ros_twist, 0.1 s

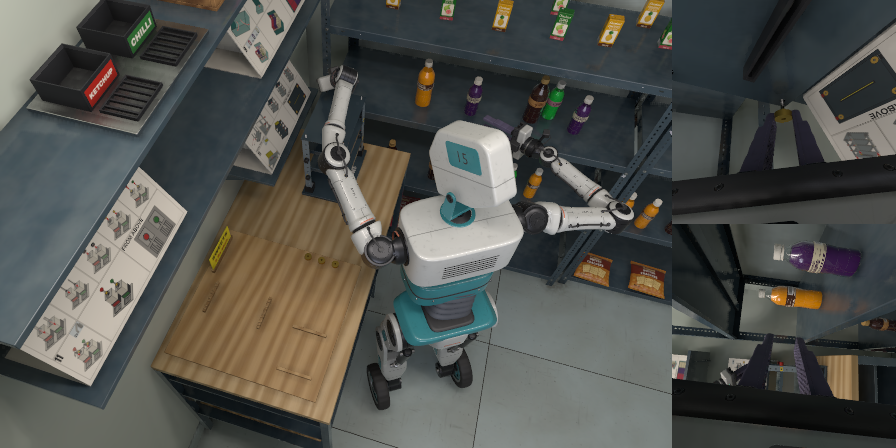R 523 -327 266, 86 50 -8, -8 -2 -100, 32. L 784 214 352, 70 10 -71, -14 99 0, 24. Base. Camera -700 553 1727, 53 -13 -83, -25 -97 -1

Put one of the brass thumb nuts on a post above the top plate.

right_twist: {linear: {x: 0.000, y: 0.000, z: 0.000}, angular: {x: 0.00, y: 0.00, z: 0.00}}
right_gripper: {position: 0.032}
left_twist: {linear: {x: 0.002, y: 0.000, z: -0.029}, angular: {x: 0.00, y: 0.00, z: 0.00}}
left_gripper: {position: 0.000}
cmd_vel: {linear: {x: 0.000, y: 0.000}, angular: {z: 0.00}}
